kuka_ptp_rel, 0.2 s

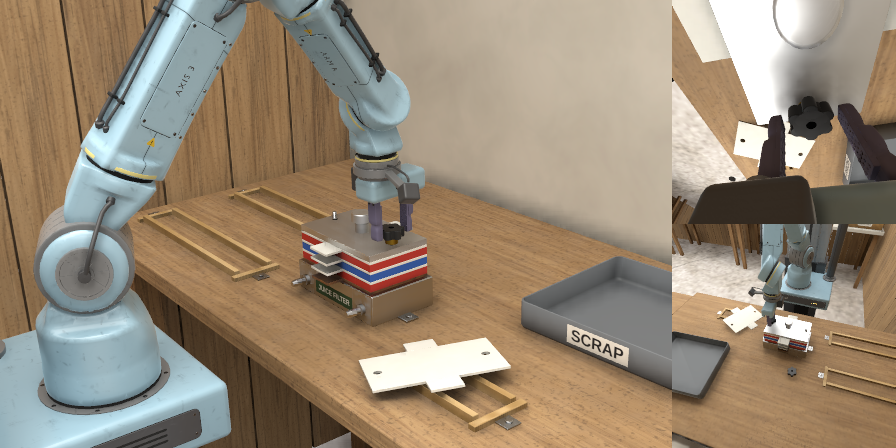R joints 22 27 25 117 -30 46 -91, 497 -17 139, 0 0 -100, 100 7 0, 47. Torso joints 522. Base. Camera -273 -1059 634, 52 78 -35, 82 -57 -5

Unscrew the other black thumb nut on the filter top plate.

PTP_REL {A1 -5.63, A2 -0.63, A3 -5.72, A4 -0.28, A5 4.44, A6 -0.53, A7 20.83}
